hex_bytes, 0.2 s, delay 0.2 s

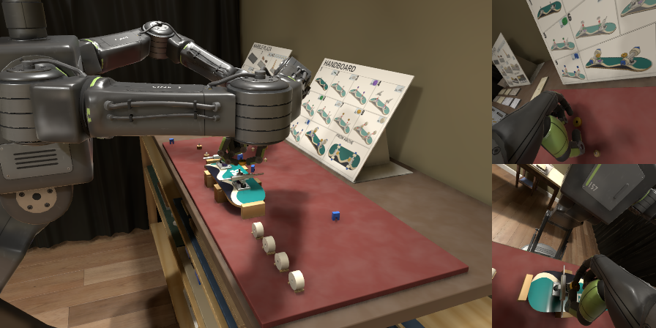R -12 330 839, 0 100 0, -100 0 5, 6, tips 18 32 106, 18 61 108, 6 44 63, -10 42 56, -22 42 51. L 50 392 1188, 0 100 -1, -49 0 -87, 16, tips 17 -25 106, 17 -69 108, 6 -43 74, -10 -40 66, -21 -39 60. Base. Camera 425, 0 36 93, 100 1 0

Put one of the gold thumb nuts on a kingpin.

7DD815836800800800FFF800800800800800800800800800800800800800800800800800800800800800D4E800800800800800800800800800800800800800800800800800800
